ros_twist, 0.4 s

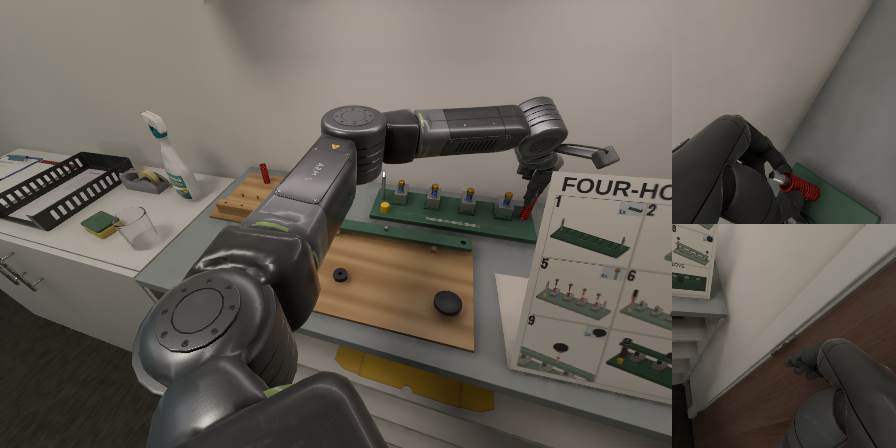R 349 -364 311, 0 0 -100, 100 0 0, 96, tips 15 -12 123, 21 106 124, 4 106 125, -13 107 122, -28 104 102. L 675 353 76, 2 1 -100, -98 -22 -2, 8, tips 15 -31 124, 15 -62 126, 7 -45 63, -10 -43 56, -22 -42 51. Base. Head 62 39. Camera 73 75 493, 31 69 -66, 88 -47 -7

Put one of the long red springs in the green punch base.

right_twist: {linear: {x: 0.000, y: 0.000, z: 0.000}, angular: {x: 0.00, y: 0.00, z: 0.00}}
right_gripper: {position: 0.096}
right_thumb: {thumb_x: 0.000, thumb_y: 0.000, thumb_z: 0.000}
right_index: {index_x: 0.000, index_y: 0.000, index_z: 0.000}
right_middle: {middle_x: 0.000, middle_y: 0.000, middle_z: 0.000}
right_ring: {ring_x: 0.000, ring_y: 0.000, ring_z: 0.000}
right_little: {little_x: 0.000, little_y: 0.000, little_z: 0.000}
left_twist: {linear: {x: 0.001, y: 0.001, z: 0.029}, angular: {x: 0.00, y: 0.00, z: 0.00}}
left_gripper: {position: 0.017}
left_thumb: {thumb_x: 0.000, thumb_y: 0.011, thumb_z: 0.000}
left_index: {index_x: -0.001, index_y: -0.018, index_z: -0.002}
left_middle: {middle_x: 0.000, middle_y: -0.003, middle_z: 0.006}
left_ring: {ring_x: 0.001, ring_y: 0.001, ring_z: 0.004}
left_little: {little_x: -0.001, little_y: 0.003, little_z: 0.003}
cmd_vel: {linear: {x: 0.000, y: 0.000}, angular: {z: 0.000}}
head: {pan: 0.00, tilt: 0.00}
